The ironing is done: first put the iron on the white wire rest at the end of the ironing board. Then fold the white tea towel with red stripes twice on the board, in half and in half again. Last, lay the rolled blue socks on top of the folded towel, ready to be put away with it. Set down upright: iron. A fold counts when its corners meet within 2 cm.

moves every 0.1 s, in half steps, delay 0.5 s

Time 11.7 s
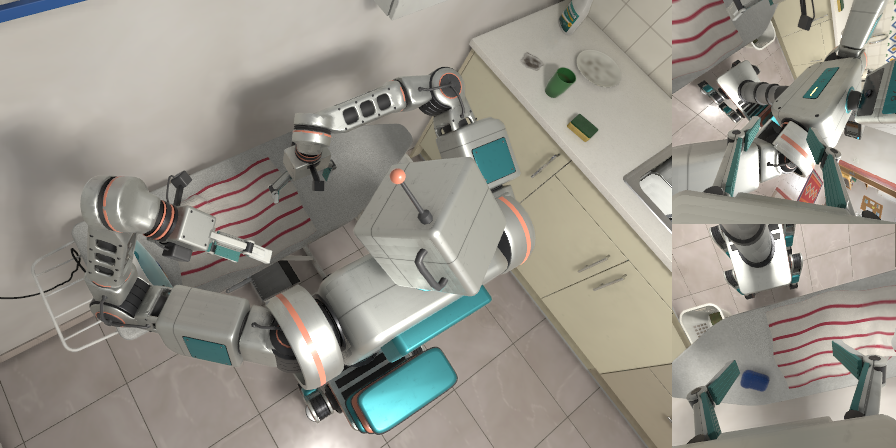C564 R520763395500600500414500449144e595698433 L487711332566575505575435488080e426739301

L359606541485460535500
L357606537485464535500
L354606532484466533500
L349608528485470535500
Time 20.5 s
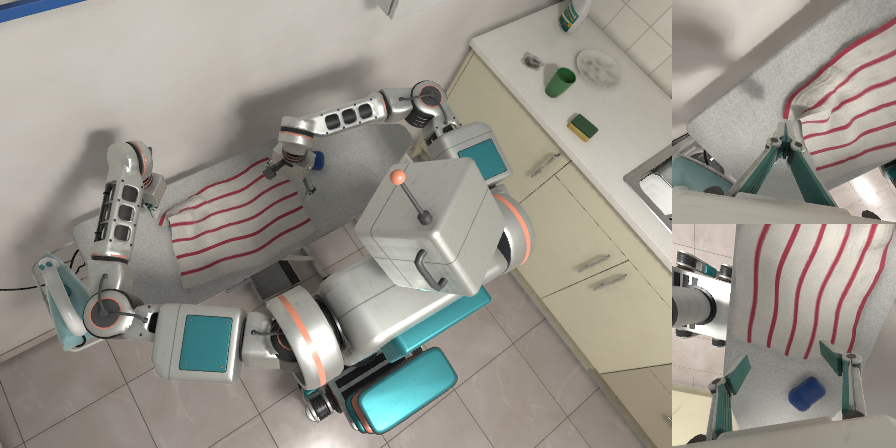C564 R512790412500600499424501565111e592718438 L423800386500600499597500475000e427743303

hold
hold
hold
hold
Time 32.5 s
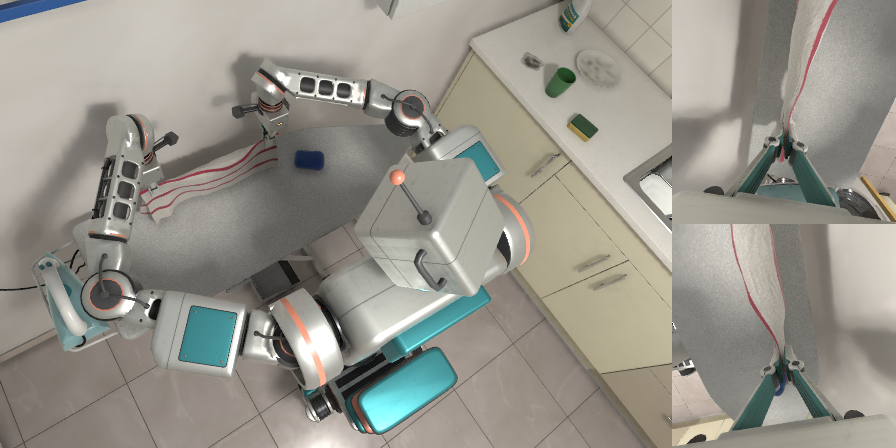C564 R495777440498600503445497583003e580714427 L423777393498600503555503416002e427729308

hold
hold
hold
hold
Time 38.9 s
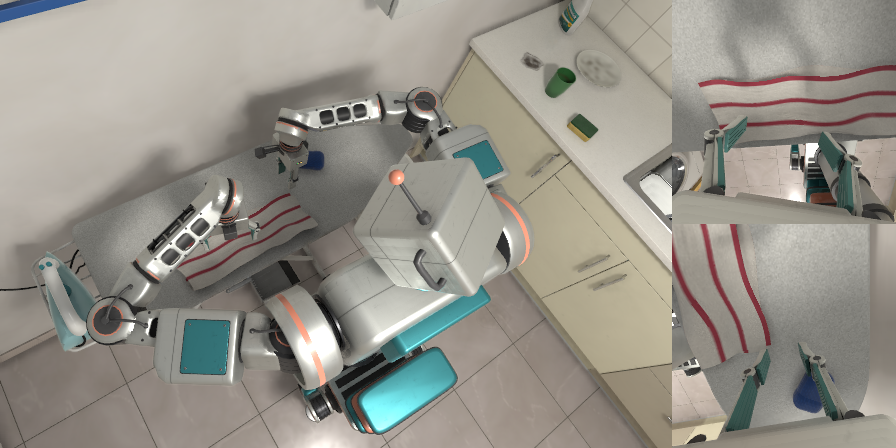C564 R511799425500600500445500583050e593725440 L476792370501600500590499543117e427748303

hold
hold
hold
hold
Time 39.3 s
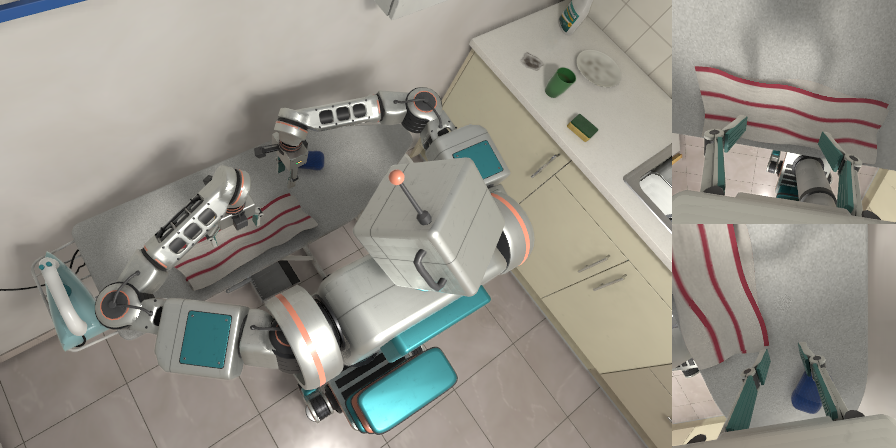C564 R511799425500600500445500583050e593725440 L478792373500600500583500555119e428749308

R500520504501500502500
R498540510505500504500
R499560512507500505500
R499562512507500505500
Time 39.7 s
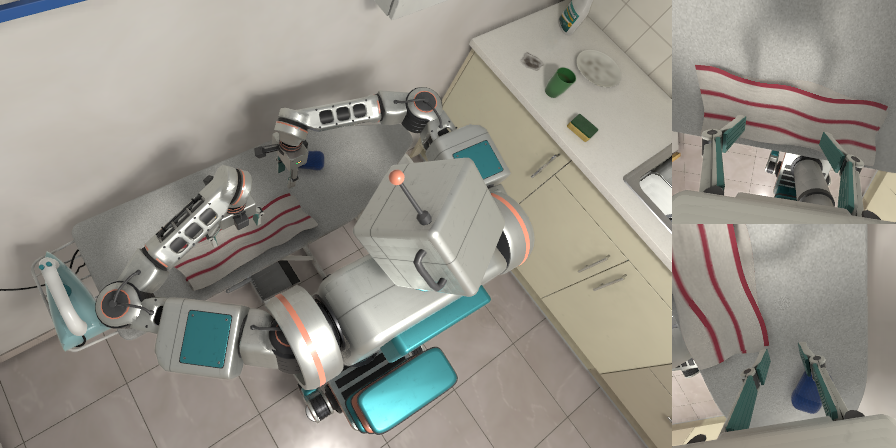C564 R511799425500600501445500583050e593725440 L478792373500600500583500556120e428749309

R502552504
R506534494
R510520485
R515506481
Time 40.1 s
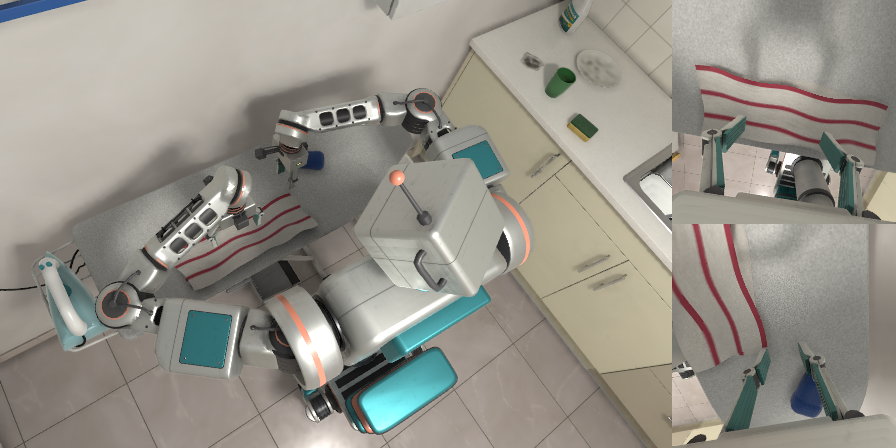C564 R511804426499600502445497583050e594727440 L478792373500600500583500555120e428749308

R512492484
R507476492499500498503
R503444505499502498500
R501414515496504497505
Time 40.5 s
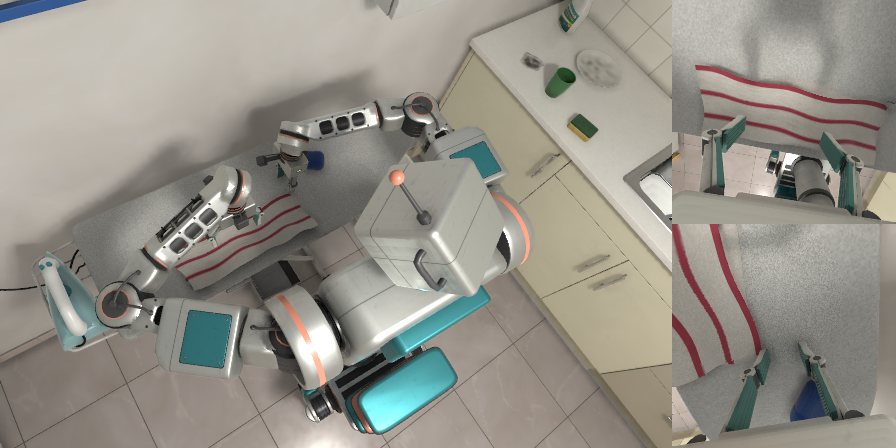C564 R512810426497600504445495583050e595731441 L478792373500600500583500555120e428749308

R505390527496506497500
R512380535494510497505
R532386548494512497500e536438508
R558402558494516497505e560452520
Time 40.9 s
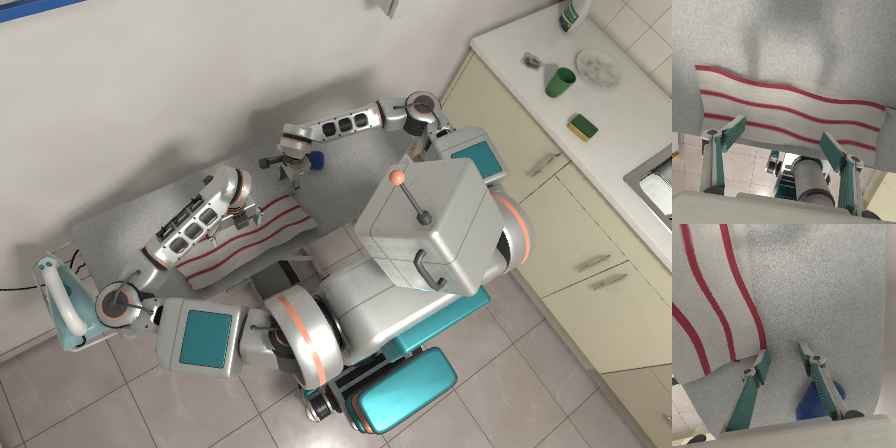C564 R513808425497600504445495583053e596729441 L478792373500600500583500555120e428749308

R587430569496520497500
R608460576499522498505 L501504502500500500497
R619478579499522498500 L505518504
R624488579499522498505 L510538506
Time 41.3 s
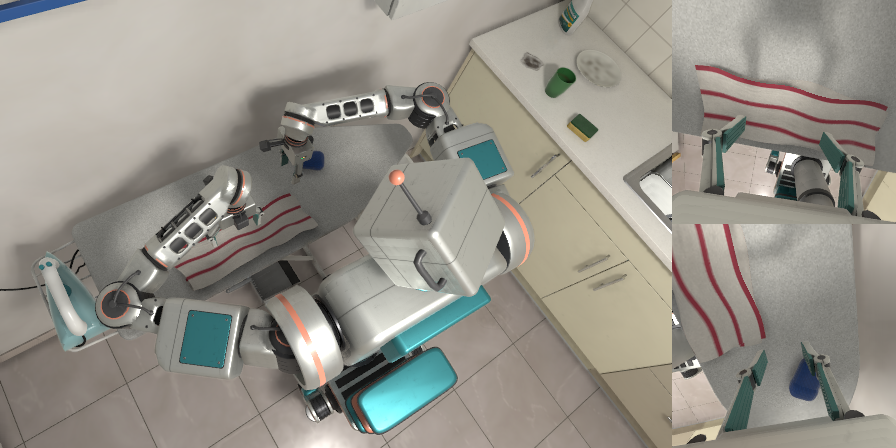C564 R515788431499600501450498586064e598718442 L478792373500600500583500555120e428749308

R626492580499522498500 L514558506
R626494580499522498505 L517568507
R626494580499524498500 L517570507
R625494578500524500504 L514566506
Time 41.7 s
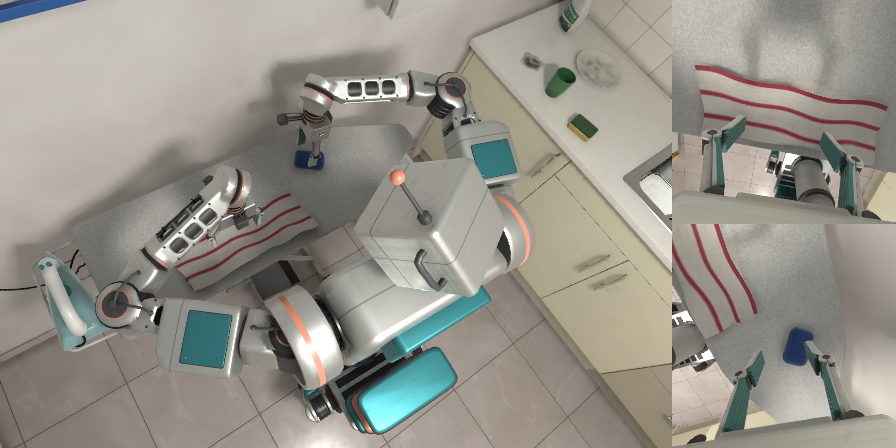C564 R529781441499600500459499591070e614714447 L478793373500600501583500555117e429750308

R623494578500522500500 L509558504
R615494572502520499500 L504550503
R595496560501518497500 L503542501
R572496546501514497500 L500538500
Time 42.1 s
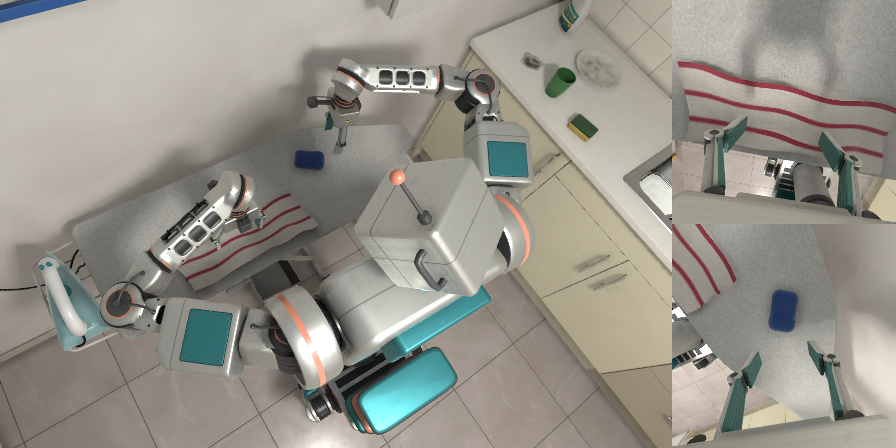C564 R552779455500600500472500596083e634713451 L481804375500600500583500555117e430755309

R544498527 L500526500
R521498514499504498503 L500514500500500500497
hold
hold
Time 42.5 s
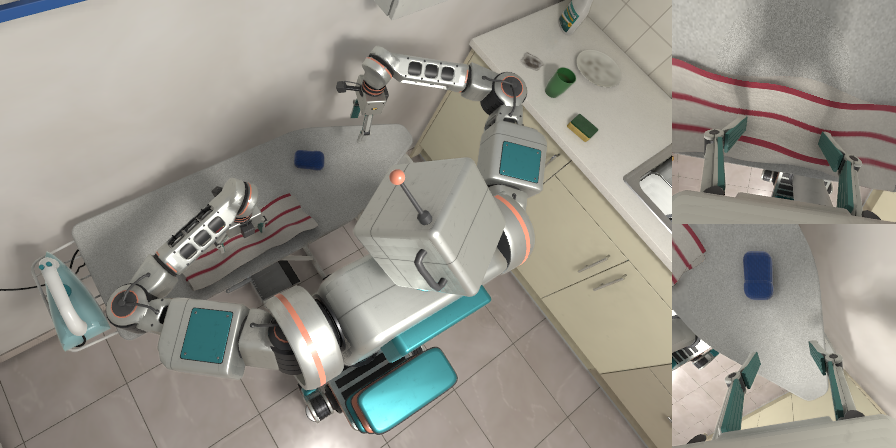C564 R569779466499600500483500598084e651714451 L481812375500600500583500555117e431760309

L499512498499500498490
L500512500499502498490
L500516500499502498508
R498502501
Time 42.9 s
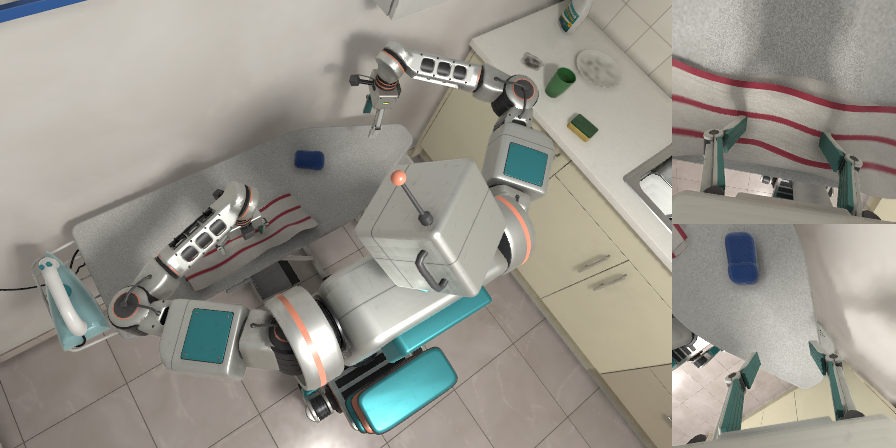C564 R573778469500600500485500599087e656714450 L481813375500600500583500555116e431761309

hold
R500500500
hold
hold
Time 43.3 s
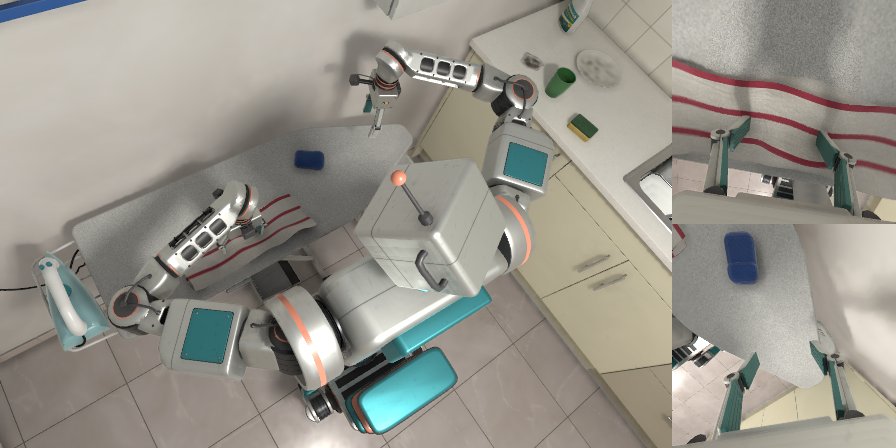C564 R573778469500600500485500599087e655714450 L481812375500600500583500555108e431760309

L500498500500500500500
L503486501498500501500
L507486505
L514488509
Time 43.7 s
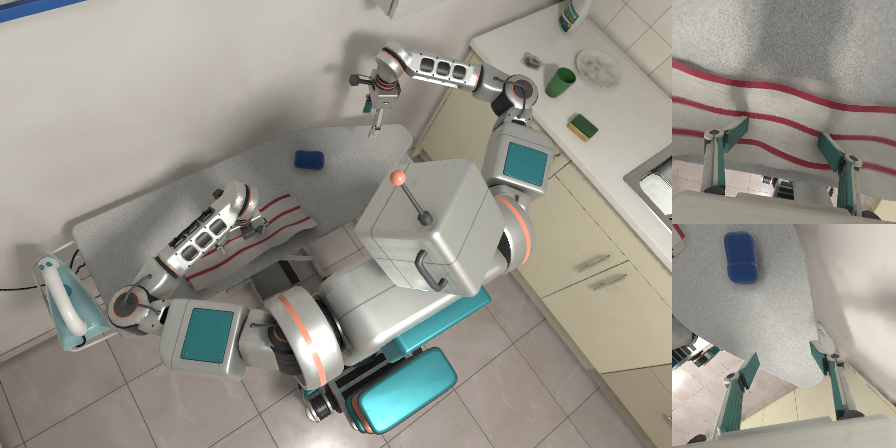C564 R573778469500600500485500599087e655714450 L481813375500600500583500555116e431761309

L513504507
L507520505e500500504
L501524502
hold
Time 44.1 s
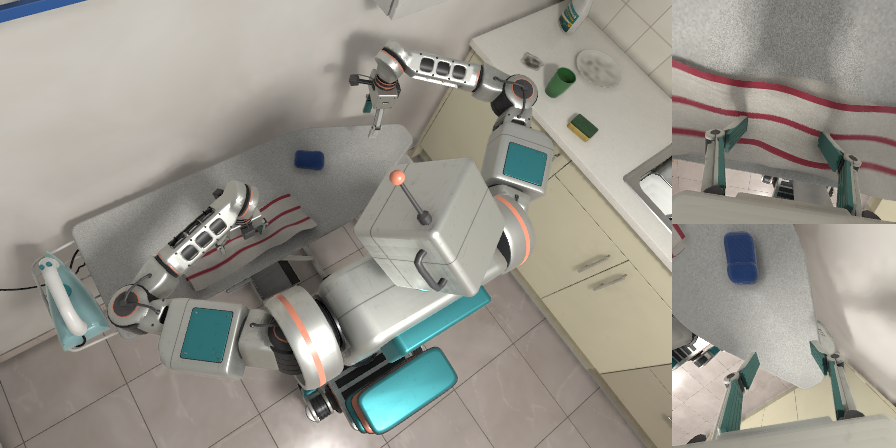C564 R573778469500600500485500599087e656714450 L482812375499600500583501555116e431760310

L500500500
hold
hold
L500500500
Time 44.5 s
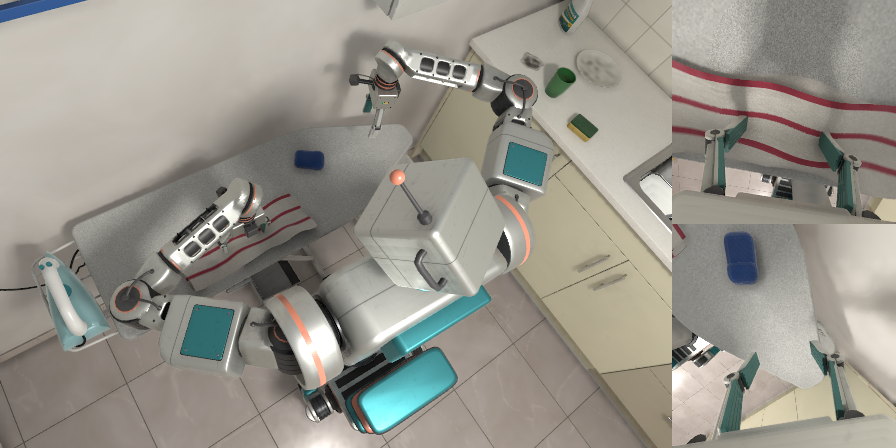C564 R573778469500600500485500599087e655714450 L483813376500600500583500555117e432760311

hold
hold
hold
L499512498e504512498
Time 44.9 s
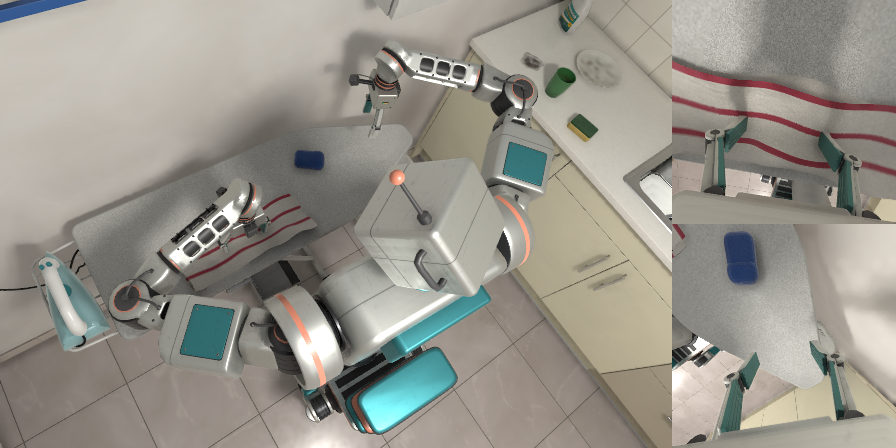C564 R573778469500600500485500599087e655714450 L483813376500600500583500555116e431759311

L497520499500498500490
L499520498500498500490
L499516498498498501490
L498518496498500501490
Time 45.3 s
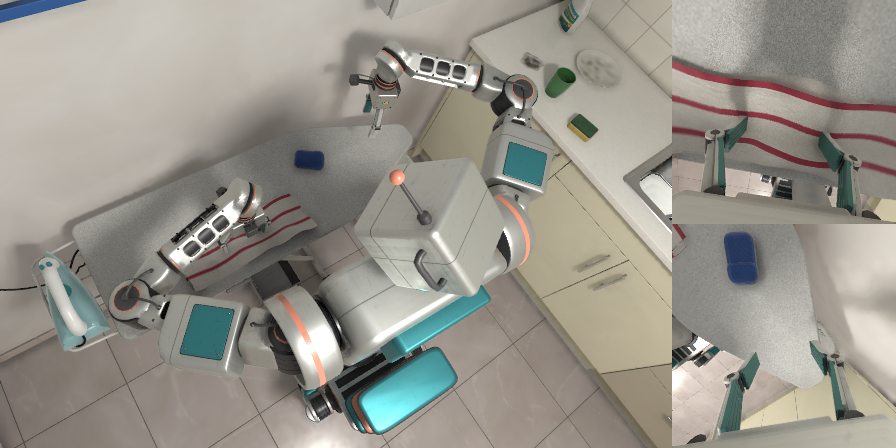C564 R573778469500600500485500599087e656714450 L483812376499600500583501555116e431759312

L497514499498500501490
L498512496498500501490
L498514496496500502490
L498512496496500502490
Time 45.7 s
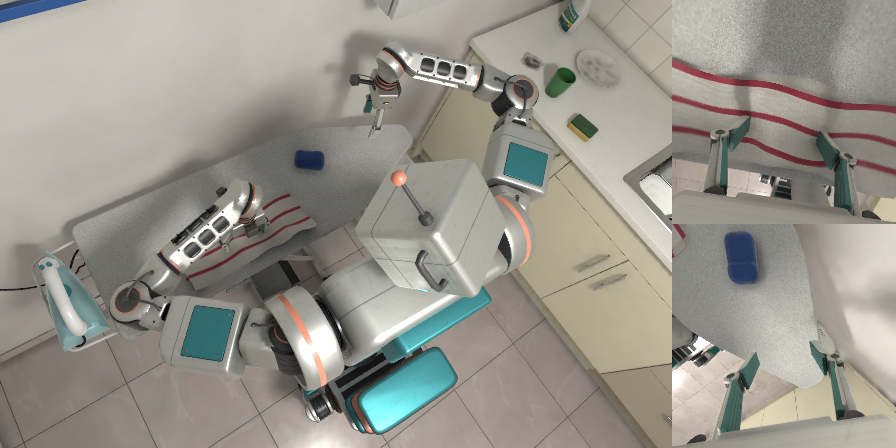C564 R574778469500600500485500599087e656714450 L483812377500600501583500555109e432760311

L499512498498500501490
L498512496498500501490
L497510495498500501490
L498510496496500502490
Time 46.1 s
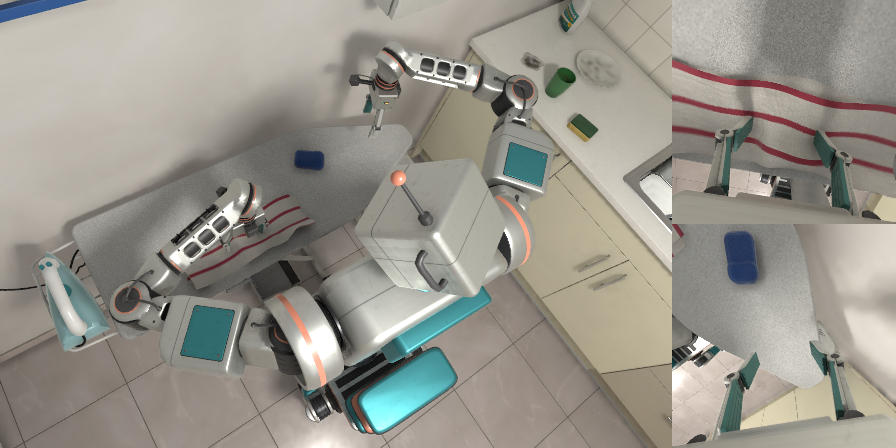C564 R573778469500600500485500599087e655714450 L483812377500600501583500555100e432760311

L499510498496500502490
L499510498498500501490
L498510496498500501490
L495512496498500501490
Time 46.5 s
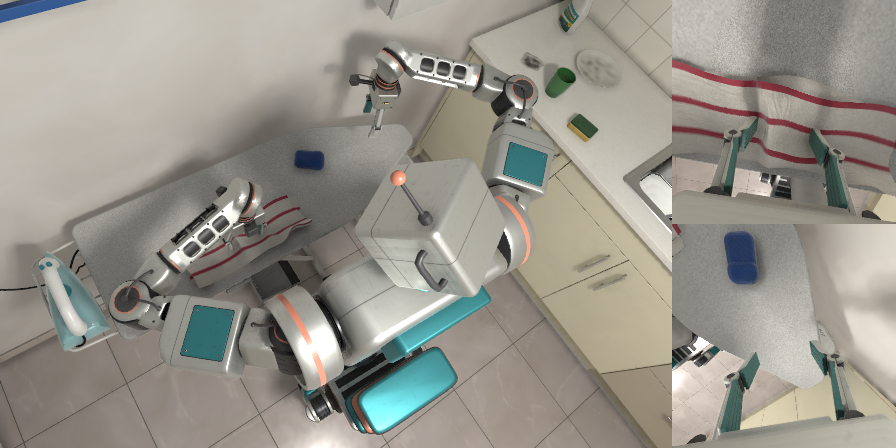C564 R573778469500600500485500599087e655714450 L483811377499600501583500555080e431759311

L496512497498500501490
L498512496498500501490
L498510496498500501490
L499510498498500501490
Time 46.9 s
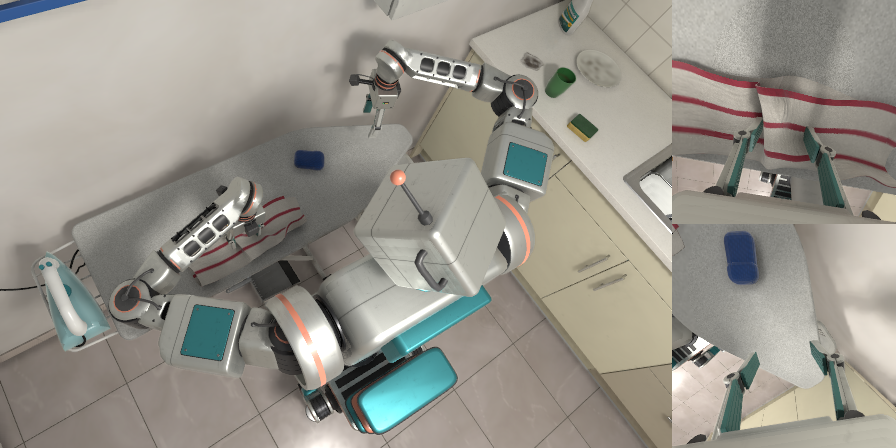C564 R573778469500600500485500599087e655714450 L484811377500600501583500555066e431759311

L499508498498500501490
L499504498498500501490
L498502496498500501490
L500500496498500501490
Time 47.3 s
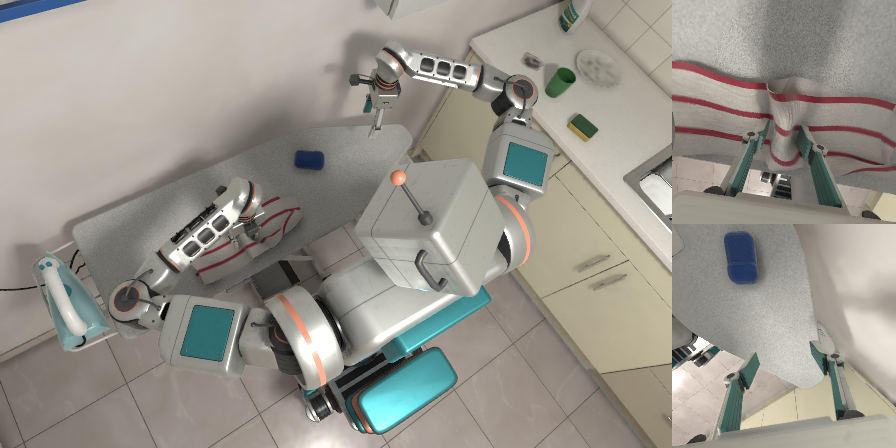C564 R573778469500600500485500599087e655714450 L483810377500600501583500555044e431759311

L501500497498500501490
L499500498498500501490
L500500500500500500491
L500500500500500500495
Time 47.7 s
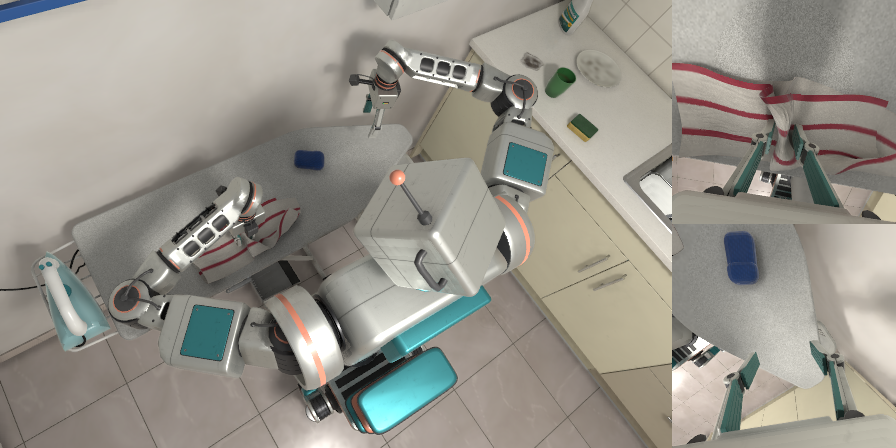C564 R573778469500600500485500599087e655714450 L483810376499600500583500555024e431759312

L500500500500500500495
hold
hold
hold
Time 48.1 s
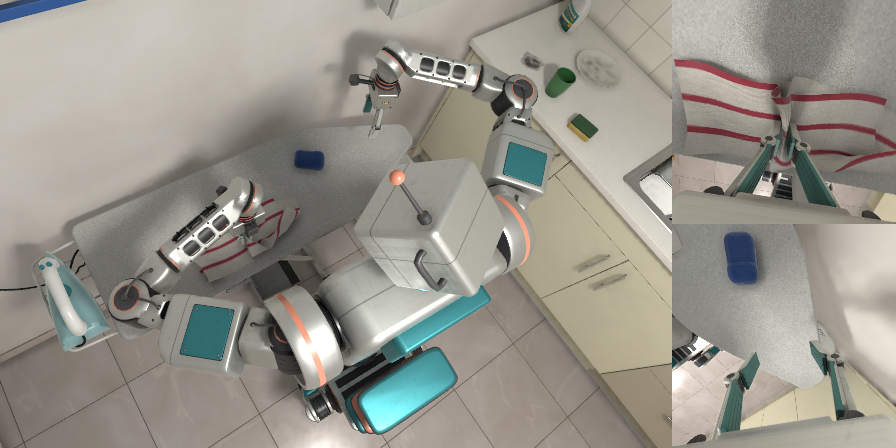C564 R573778469500600500485500599087e655714450 L483810376499600500583501555010e431758312

L500500500500500500490
hold
hold
hold
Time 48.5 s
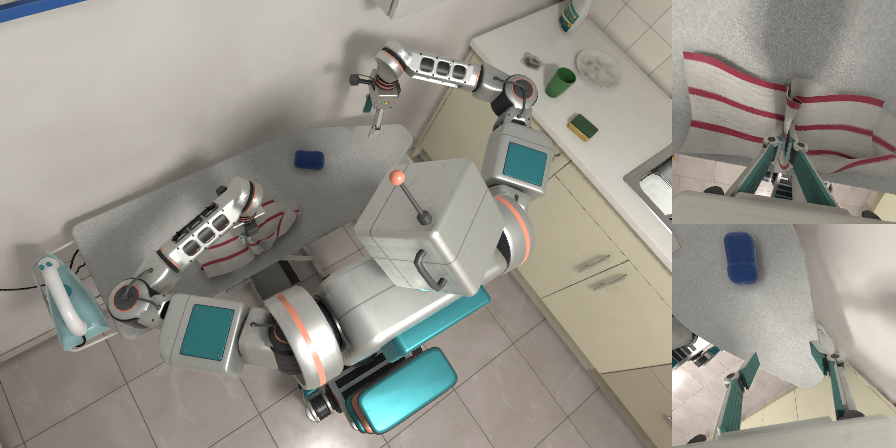C564 R573778469500600500485500599087e656714450 L483810376499600500583501555004e431758312

R488502486499498503491 L500502500
R472504469498494505472
R447506442498488508500
R427508423497484511460
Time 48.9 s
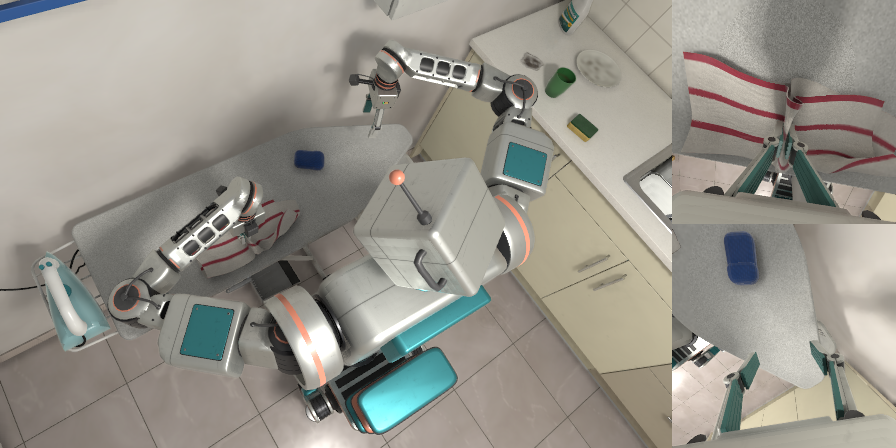C564 R573778469500600500485500599087e656714450 L483810376499600500583501555003e431758312

R415508407496480514500
R408510399495480516476
R406512396493478517500
R403512393493478517482
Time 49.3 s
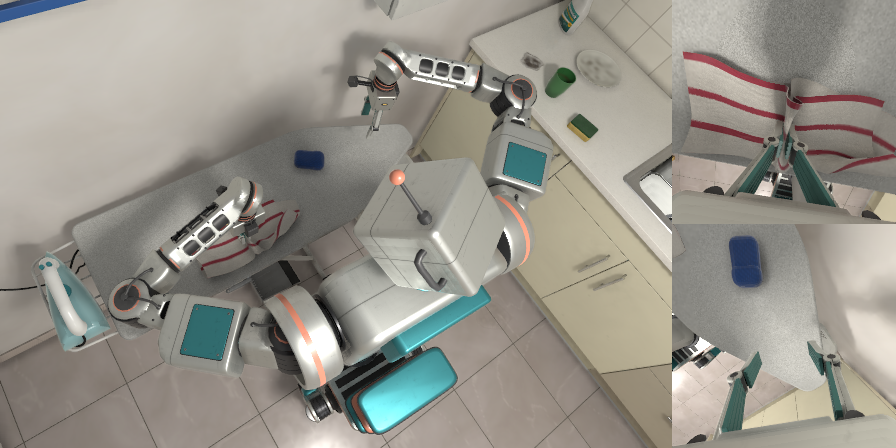C564 R570779465498600499483500599058e654714451 L483810376499600499583501555003e431758312

R404516395493478517500
R404520395493480517494
R406530396492480515500
R409536397492480515500
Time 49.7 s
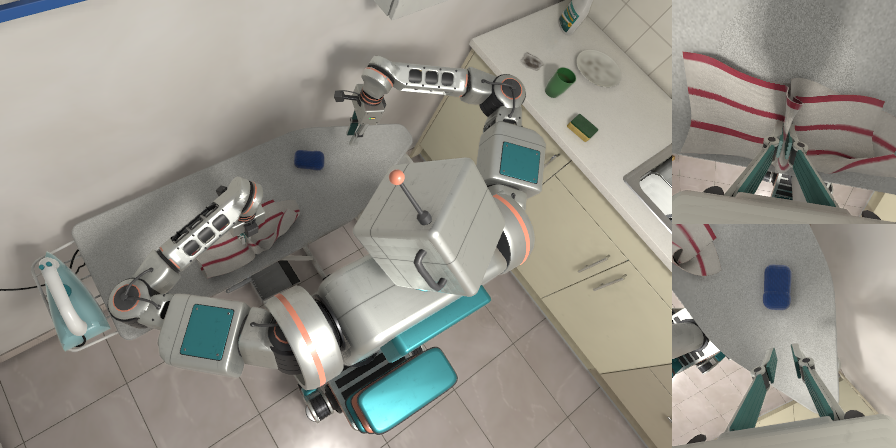C564 R556780450491600496472501596020e646717452 L483810376499600499583501555003e431758312

R410544398494482514500 L498502501503500494500
R413550399494482514500 L497502499506500490500
R417558404494484514500 L496502497509500486500
R425566413495486512500 L497502499509500486510
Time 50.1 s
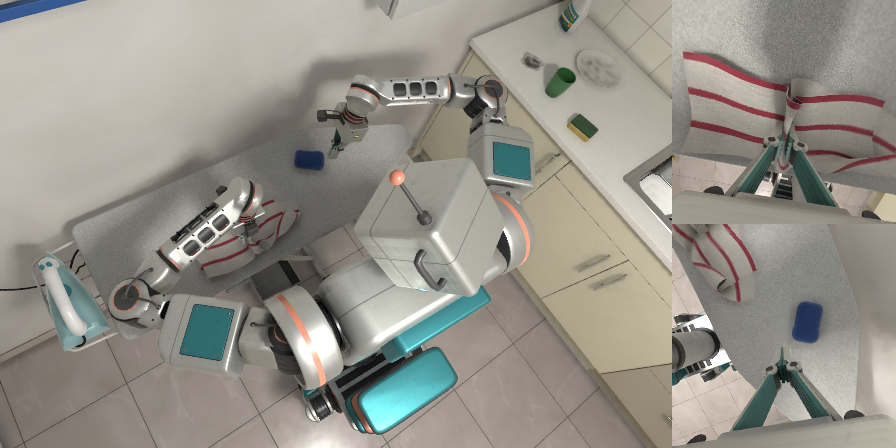C564 R539784431482598491460501592000e635721453 L483810376499600499583501555003e431758312

R441576436497490511500 L501502502509498486500
R461584460 L505502504509498486521
R477582478 L508500507508500489500
R488572490 L510502506506500490508
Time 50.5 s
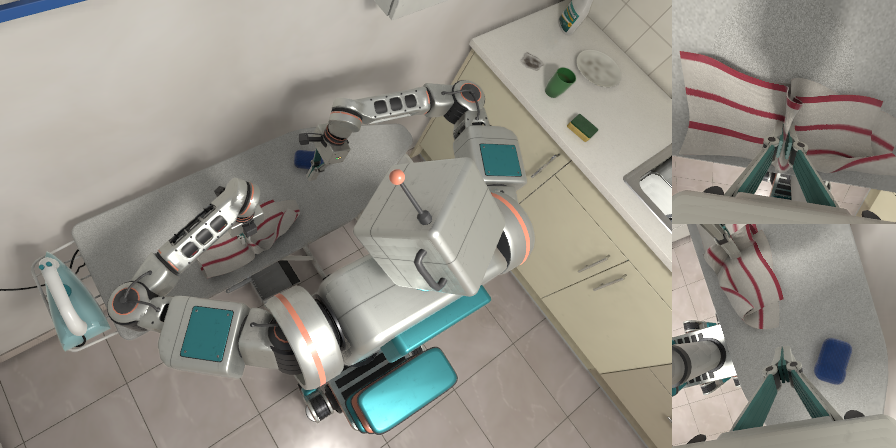C564 R527791417477596486452501588000e622729452 L483810376503600502583497555003e431760309

R494556497 L513502507505500493500
R497540499 L511502508505500493500
R497524499
R496510500
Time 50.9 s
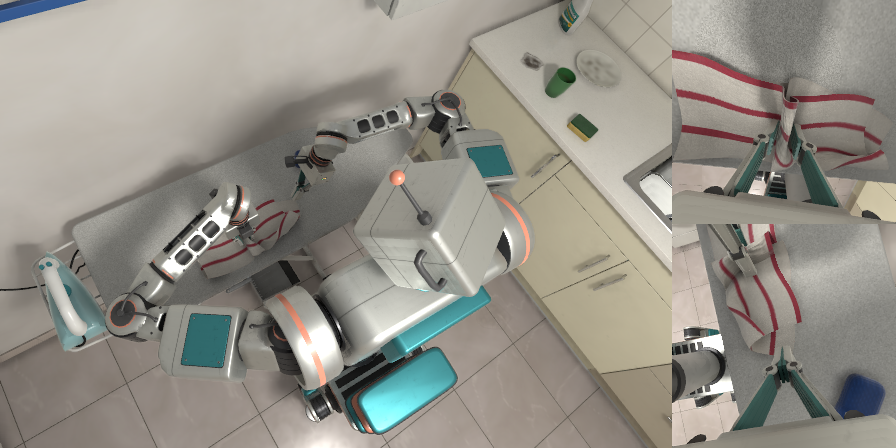C564 R519803409474595484448500585000e614738450 L483810376510599507582488555025e431762304

R490504498
R480504497
R472504494
R465504494
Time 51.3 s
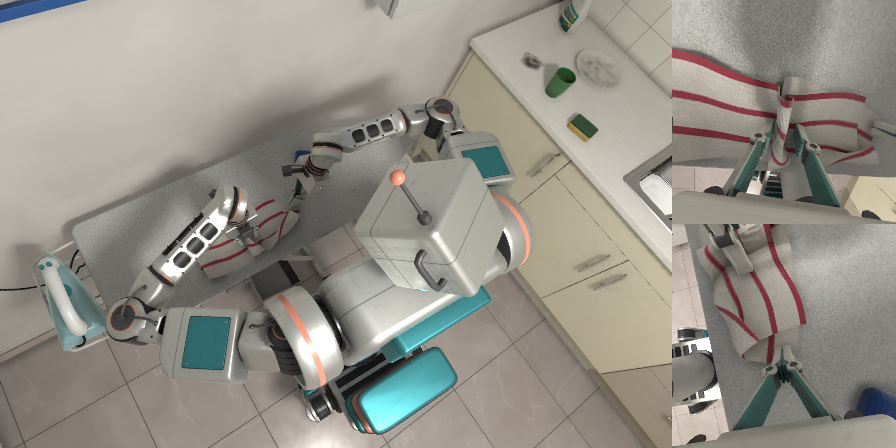C564 R518811408474595484448500585000e614742449 L485809377513599509582484555034e431763303

R461504491
R461504491
R461504491
R466504491
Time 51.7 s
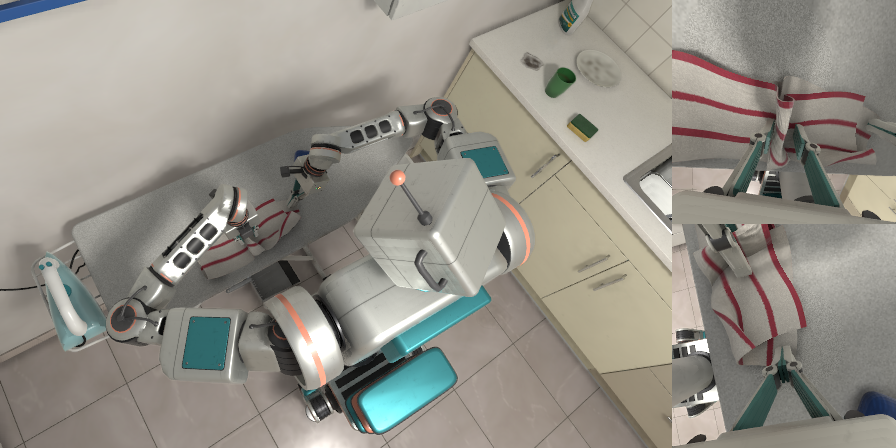C564 R516811408473595484448500585000e612742449 L485809378513599510582483555034e431763303

R469504494
R477504494
hold
hold
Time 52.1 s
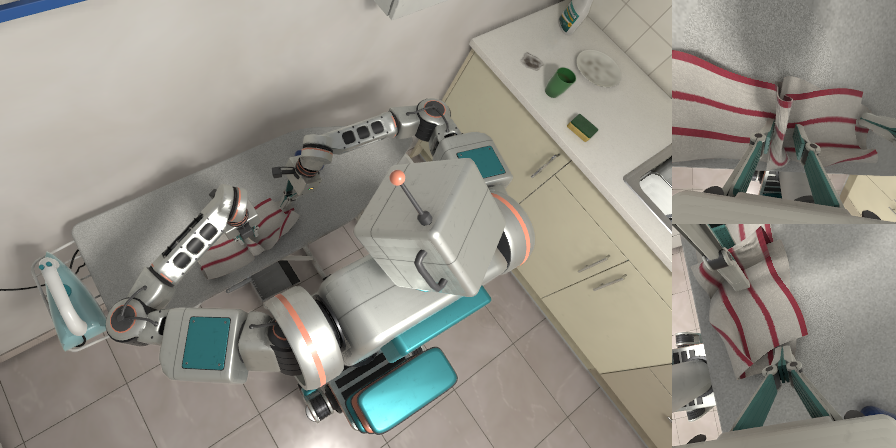C564 R509811406474595484448500586000e606742446 L485809378513599510582483555034e431763303

hold
hold
R498504501
hold
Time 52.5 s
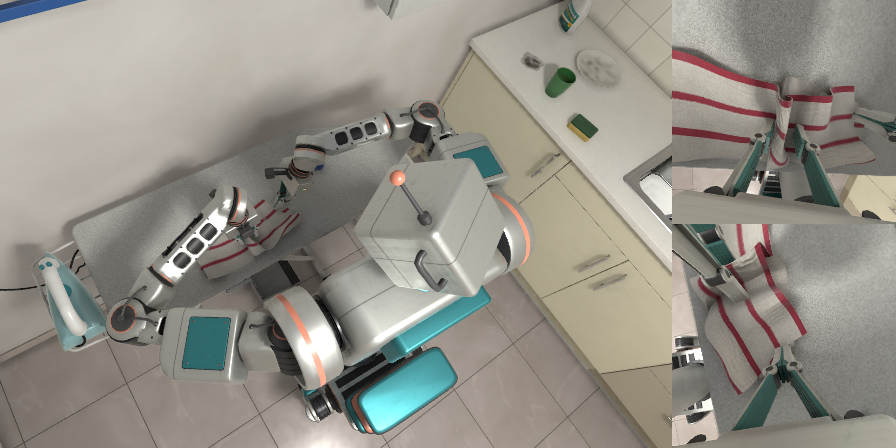C564 R506811405474595484448500585000e602742445 L485809378513599510582483555034e431763303

R501506502
R505506504
R510506510
R519506515
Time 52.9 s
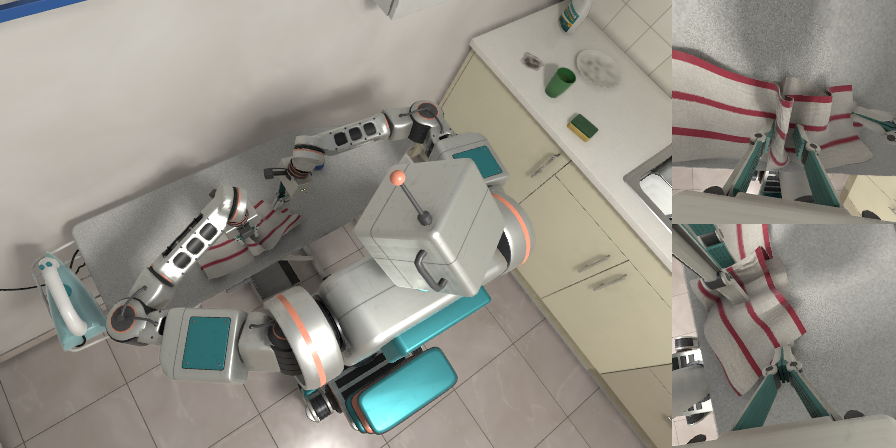C564 R506811405473595484448500585000e602742445 L485809378513599510582483555034e431763303

R529506521 L503506501499500498500
R536506526499500498500
R540506529
R541506530
